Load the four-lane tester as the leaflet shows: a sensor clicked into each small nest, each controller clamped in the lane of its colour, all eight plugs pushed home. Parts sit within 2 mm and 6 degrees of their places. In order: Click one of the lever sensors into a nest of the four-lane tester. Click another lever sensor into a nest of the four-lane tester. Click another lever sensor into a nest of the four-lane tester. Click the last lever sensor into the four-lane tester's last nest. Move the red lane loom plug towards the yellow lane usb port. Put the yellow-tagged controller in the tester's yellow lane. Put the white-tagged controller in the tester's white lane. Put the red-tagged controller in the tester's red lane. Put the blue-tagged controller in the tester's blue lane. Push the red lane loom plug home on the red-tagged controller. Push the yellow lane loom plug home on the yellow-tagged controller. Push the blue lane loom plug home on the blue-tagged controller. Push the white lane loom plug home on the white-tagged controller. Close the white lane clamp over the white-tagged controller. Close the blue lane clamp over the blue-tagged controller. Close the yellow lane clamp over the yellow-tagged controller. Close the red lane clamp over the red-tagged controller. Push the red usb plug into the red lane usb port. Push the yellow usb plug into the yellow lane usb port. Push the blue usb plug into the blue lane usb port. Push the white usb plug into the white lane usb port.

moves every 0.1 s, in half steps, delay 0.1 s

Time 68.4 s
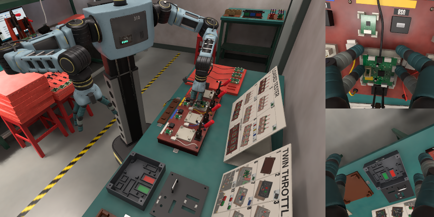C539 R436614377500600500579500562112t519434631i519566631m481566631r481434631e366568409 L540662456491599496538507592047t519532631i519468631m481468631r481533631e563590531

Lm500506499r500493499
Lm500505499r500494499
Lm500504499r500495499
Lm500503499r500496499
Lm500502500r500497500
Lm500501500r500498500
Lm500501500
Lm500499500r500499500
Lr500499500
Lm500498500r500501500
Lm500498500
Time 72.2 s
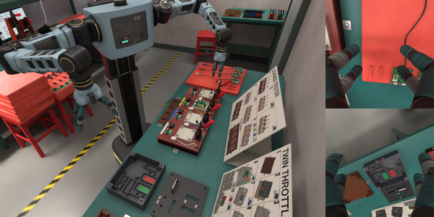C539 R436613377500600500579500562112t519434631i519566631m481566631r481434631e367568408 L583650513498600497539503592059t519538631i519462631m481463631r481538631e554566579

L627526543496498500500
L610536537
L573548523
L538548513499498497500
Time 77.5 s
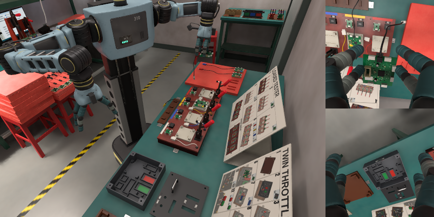C539 R436613377500600500579500562112t519434631i519566631m481566631r481434631e367568408 L546605483492600499537504593046t519532631i519469631m481468631r481533631e564570560

L409496380r500490499
L407498380501500507500m500510499e499498344
L409498380r500490499e484492349
L409498380501500507500e474486358
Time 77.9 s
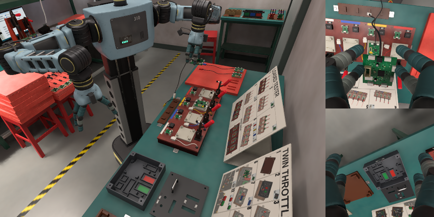C539 R436614377500600500579500562112t519434631i519566631m481566631r481434631e367568409 L530604462488599501537503593046t519532631i519469631m481467631r481533631e567572528

L409498380
L409500380500500506500r500489498
L408498382500500506500
L400500390502500512500m500511498
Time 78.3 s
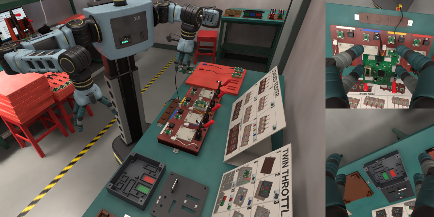C539 R436614377500600500579500562112t519434631i519566631m481566631r481434631e366568409 L516604442485599503537502593046t519532631i519469631m481467631r481533631e560571505

L391504401503500514500r500489498
L380512425507500520500
L369516446510498528500r500488498
L362522467512498533500
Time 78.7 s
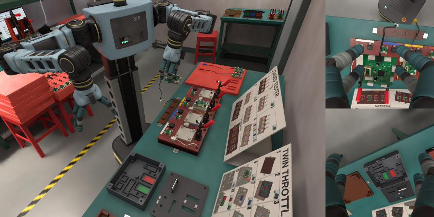C539 R436614377500600500579500562112t519434631i519566631m481566631r481434631e366568409 L498605429476597508537501593046t519532631i519469631m481467631r481533631e547572489

L361530480515498537500m500512498e434534449
L380558487515500537500
L404586491514500534500
L447616491510500528500r500487498
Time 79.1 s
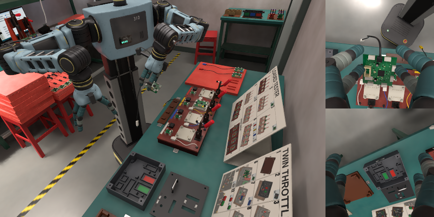C539 R436614377500600500579500562112t519434631i519566631m481566631r481434631e366568409 L477613425459590517536499593046t519532631i519469631m481467631r481533631e538578482

L487630490
L532626479497498501500m500513497
L567612467490498483500
L593596458482498469500
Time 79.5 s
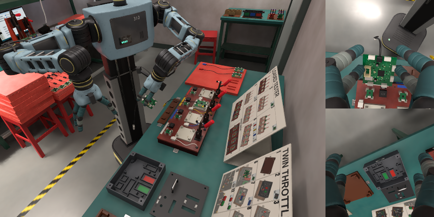C539 R436614377500600500579500562112t519434631i519566631m481566631r481434631e367568409 L477630423454587519536499593046t519532631i519469631m481468631r481532631e535586482

L606586453477500460500
L612580449476500458500
L614576447477500456500r500486497
L614572447477500456500
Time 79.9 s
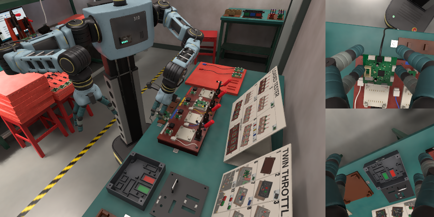C539 R436614377500600500579500562112t519434631i519566631m481566631r481434631e366568409 L493644415471595509536502593046t519532631i519469631m481468631r481533631e534587483

L609566450476500458500m500513497
L593556458480500464500
L574542468484500472500m500514498r500486497
L547526480491500481500
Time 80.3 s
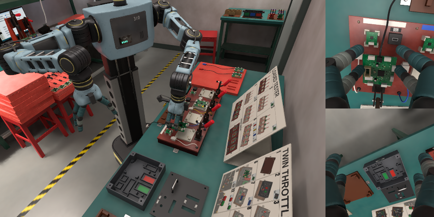C539 R436614377500600500579500562112t519434631i519566631m481566631r481434631e366568409 L511656406493600498537504593046t519532631i519469631m481468631r481532631e532588481

L525512491494500489500
Lr500486497
Lm500515497
hold
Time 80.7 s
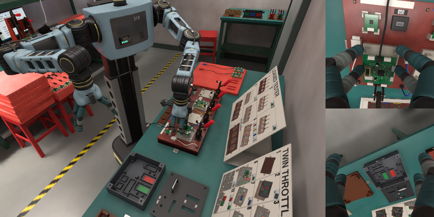C539 R436614377500600500579500562112t519434631i519566631m481566631r481434631e366568409 L514657404498600496537505593046t519532631i519469631m481467631r481532631e531588481

Lr500485497
Lm500516497
hold
L502498505
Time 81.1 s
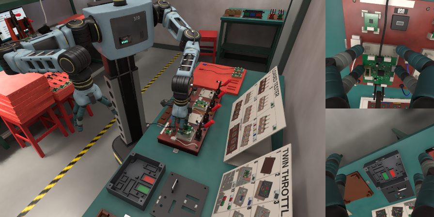C539 R436614377500600500579500562112t519434631i519566631m481566631r481434631e366568409 L514657404498600495537505593046t519532631i519469631m481467631r481532631e531588481

hold
hold
Lm500517497
hold
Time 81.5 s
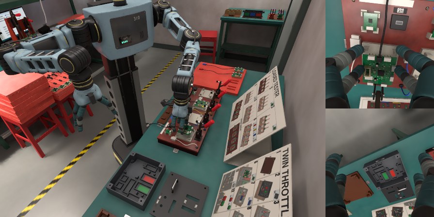C539 R436614377500600500579500562112t519434631i519566631m481566631r481434631e366568409 L514657404498600495537505593046t519532631i519469631m481467631r481532631e532588481

hold
hold
L500506504500502506500m500517497
L502516505502504512500r500484497
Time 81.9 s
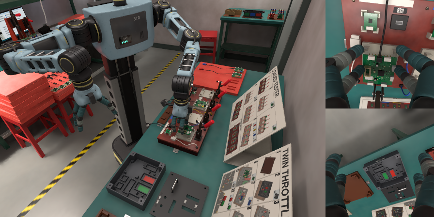C539 R436614377500600500579500562112t519434631i519566631m481566631r481434631e366568409 L514657404498600495537505593046t519532631i519469631m481468631r481532631e532588481

L502522505501504513500
L503522503502504512500m500518497
L501520503
L501516503
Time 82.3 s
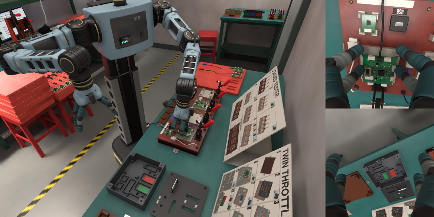C539 R436614377500600500579500562112t519434631i519566631m481566631r481434631e366568409 L515661405491600496539507592046t519532631i519469631m481468631r481532631e531590481

L500510504m500518496
hold
L500502504
Lr500483497
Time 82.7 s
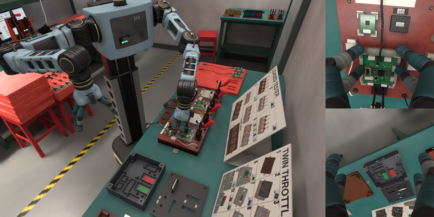C539 R436614377500600500579500562112t519434631i519566631m481566631r481434631e366568409 L515662405491600497539507592046t519532631i519469631m481468631r481532631e530591481

hold
hold
Lt500506500i500493500m500511497r500490498
Lm500510497r500491498
Lm500509497r500492498
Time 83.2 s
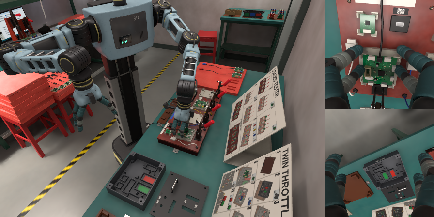C539 R436614377500600500579500562112t519434631i519566631m481566631r481434631e366568409 L515662405491600496539507592055t519536631i519465631m481468631r481533631e530591481

Lm500508498r500493499
Lt500501500m500507499r500494499
Lm500506499r500495499
Lm500505499r500496499
Lm500504500r500497500
Lm500503500
Lm500502500r500498500
Lm500501500r500499500
Lm500501501r500500501
Lm500500501r500501500
Lm500499501r500501500
Lm500498501r500502500
Lr500503500
Lm500498500
Lm500498500
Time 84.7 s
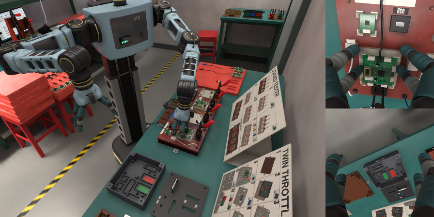C539 R436614377500600500579500562112t519434631i519566631m481566631r481434631e366568409 L515663405491600497539507592059t519538631i519462631m481464632r481536631e530591481

hold
Lr500501500
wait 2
L500478504
L496456505
L481430514e530472506
L467418528e540468512
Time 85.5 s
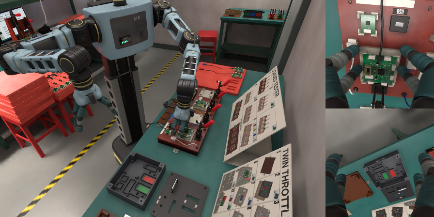C539 R436614377500600500579500562112t519434631i519566631m481566631r481434631e366568409 L514660405491600497539507592059t519538631i519462631m481463632r481538631e531590481

L475426561e565476535
L495442595501500498500e585484561
L526464621e599492586
L547480634503500497500e597492600
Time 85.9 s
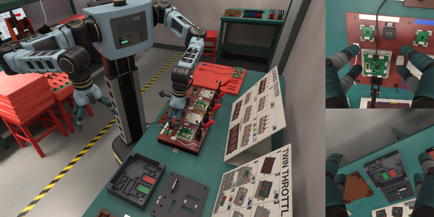C539 R436614377500600500579500562112t519434631i519566631m481566631r481434631e366568409 L511648414492600496539507592059t519538631i519462631m481463632r481538631e545585490

L561492637
L567498638505500498500
L567500638505500498500
L567500638505502498500
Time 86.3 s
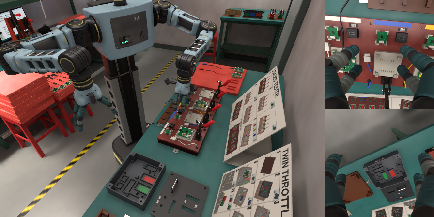C539 R436614377500600500579500562112t519434631i519566631m481566631r481434631e366568409 L520646435494600496539506592059t519538631i519462631m481463632r481538631e559585508

L567498638503502497500
L569500638503502497500
L569500637503500497500
L569500637504500495500
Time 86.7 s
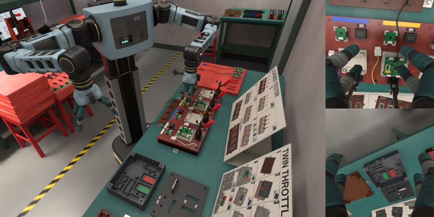C539 R436614377500600500579500562112t519434631i519566631m481566631r481434631e366568409 L530646453495600497540505592059t519538631i519462631m481463632r481538631e564583525

L568498636
L567498638506500496500
L567498638
L569500638503502497500
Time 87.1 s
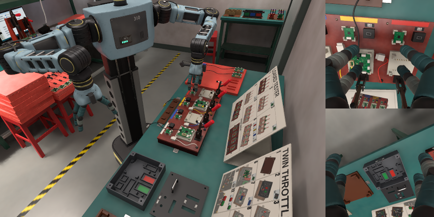C539 R436613377500600500579500562112t519434631i519566631m481566631r481434631e366568409 L542646477497600498540503592059t519538631i519462631m481463632r481538631e565577553

L573502634503502497500
L579502630
L590504619503500497500
L600506608501498498500
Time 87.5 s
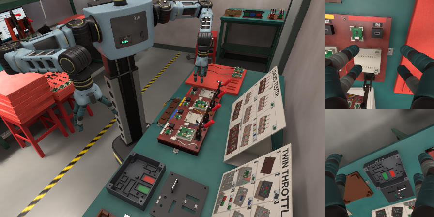C539 R436613377500600500579500562112t519434631i519566631m481566631r481434631e367568409 L554647498499600499541502591059t519538631i519462631m481463632r481538631e557570574

L612510596
L622512587
L627512580498498499500e481492525
L628512578e489500515
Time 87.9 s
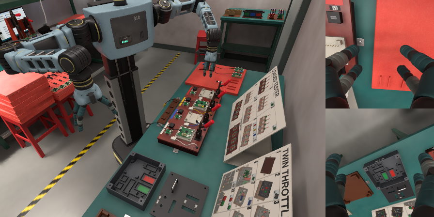C539 R436613377500600500579500562112t519434631i519566631m481566631r481434631e367568408 L569648511499600498540502592059t519538631i519462631m481463632r481538631e552565581

L629514576498496499500
L627514576498496499500
L627514576
L628514574496498498500
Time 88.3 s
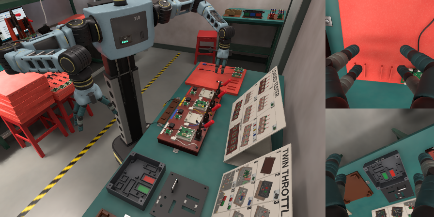C539 R436613377500600500579500562112t519434631i519566631m481566631r481434631e367568408 L592651525498600497538504592059t519538631i519462631m481463632r481538631e551566582

L623520570496498498500
L612528563
L581540546
L547548528
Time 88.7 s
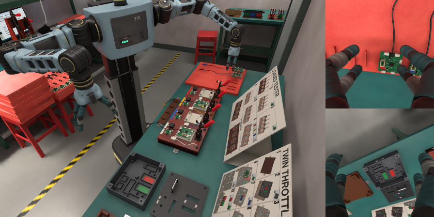C539 R436613377500600500579500562112t519434631i519566631m481566631r481434631e367568408 L612654536497600495537506593059t519538631i519462631m481463632r481538631e556569577

L520538510
hold
L500508500
hold
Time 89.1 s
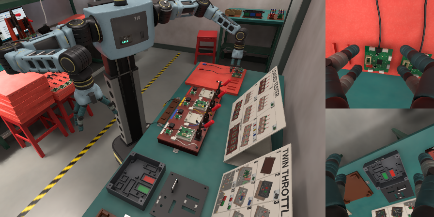C539 R436613377500600500579500562112t519434631i519566631m481566631r481434631e367568408 L616660538498600495537505593059t519538631i519462631m481463632r481538631e557571574

hold
hold
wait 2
L494498498
hold
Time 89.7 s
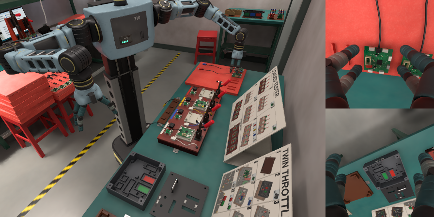C539 R436613377500600500579500562112t519434631i519566631m481566631r481434631e367568408 L616660538498600495537505593059t519538631i519462631m481463632r481538631e557571574

hold
L498498499
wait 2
L496516498
L496534498498504499500
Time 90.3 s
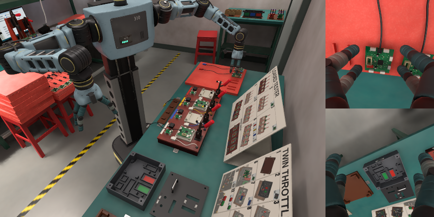C539 R436613377500600500579500562112t519434631i519566631m481566631r481434631e367568408 L616661537498600495537505593059t519538631i519462631m481463632r481538631e557571574

L494546498
L496544498
L498530499
L497516501
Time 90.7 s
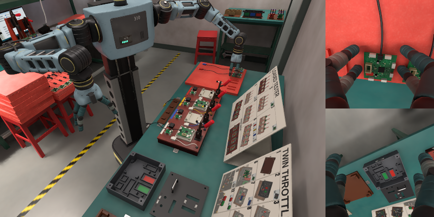C539 R436613377500600500579500562112t519434631i519566631m481566631r481434631e367568408 L615668537498600495539506592059t519538631i519462631m481463632r481538631e559573571

hold
L497500501
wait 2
Lt500495500i500505500m500505499r500495500
hold
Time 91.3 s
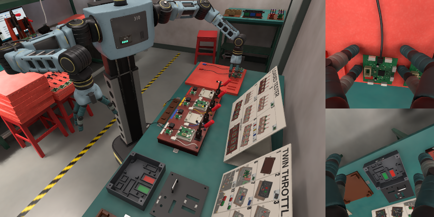C539 R436613377500600500579500562112t519434631i519566631m481566631r481434631e367568408 L615668537498600495539506592059t519538631i519462631m481463632r481538631e559573571

Lt500495500i500505500r500495500
Li500504500m500504500r500496500
Lt500492499i500513498m500514498r500486498
Lt500486497i500522495m500524495r500476495
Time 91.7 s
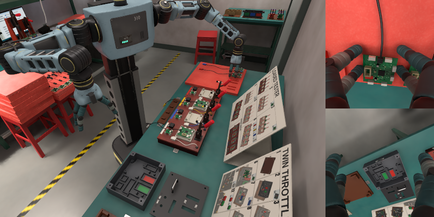C539 R436613377500600500579500562112t519434631i519566631m481566631r481434631e367568408 L615668537498600495539506592049t519532631i519467631m481466631r481534631e559573571

Lt500488497i500519496m500522495r500478495
Lt500506501i500492502m500501500r500498500
hold
hold
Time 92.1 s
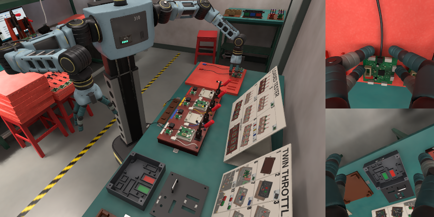C539 R436613377500600500579500562112t519434631i519566631m481566631r481434631e367568408 L615668537498600495539506592029t519525630i519480629m481468631r481534631e559573571

hold
Lt500501500r500496499
L497496501
L496476500m500503500r500495499
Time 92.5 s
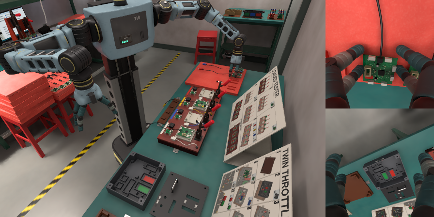C539 R436613377500600500579500562112t519434631i519566631m481566631r481434631e367568408 L615668537498600495539506592046t519532631i519469631m481467631r481534631e559573571

L491450501500498500500
L476416501502496501500r500495500
L459394500501496503500m500504500r500495500
L440380499m500505500r500494500
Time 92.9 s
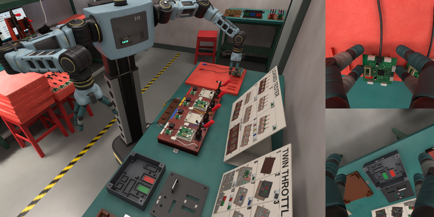C539 R436613377500600500579500562112t519434631i519566631m481566631r481434631e367568408 L614662537498600495538505592047t519532631i519469631m481466631r481533631e557571574

L427376498e449466568
L419376497501500503500m500506500e442468563
L414378495e442474556
L411380496500500504500m500507499r500494499e446476547
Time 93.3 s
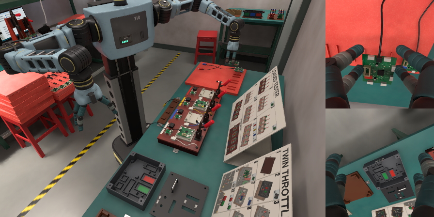C539 R436613377500600500579500562112t519434631i519566631m481566631r481434631e367568408 L604643536498600495537505593047t519532631i519469631m481466632r481532631e549564585

L411380496e445484544
L411380496502500505500m500507499e450488538
L410382493502500505500m500507499e458490528
L404390482501500507500m500508499r500493499
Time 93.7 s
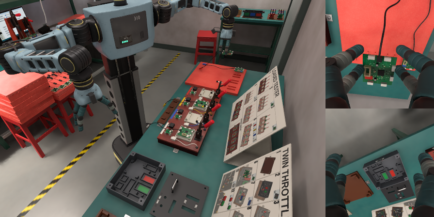C539 R436613377500600500579500562112t519434631i519566631m481566631r481434631e367568408 L589622535498600496537505593047t519532631i519469631m481467632r481533631e537560594

L398402469503500510500
L391424449504500510500
L387446432505500513500m500508498r500492499
L388468415505500513500m500509498
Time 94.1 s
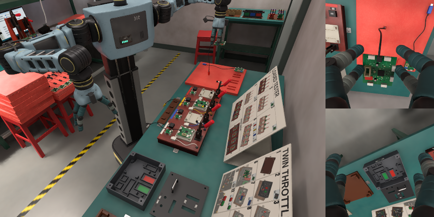C539 R436613377500600500579500562112t519434631i519566631m481566631r481434631e367568408 L575608531495600497537505593047t519532631i519469631m481467632r481533631e535560596

L389484407505500515500
L388494404506500518500r500492498
L384498409508500518500r500491498
L377502421508502523500m500509498
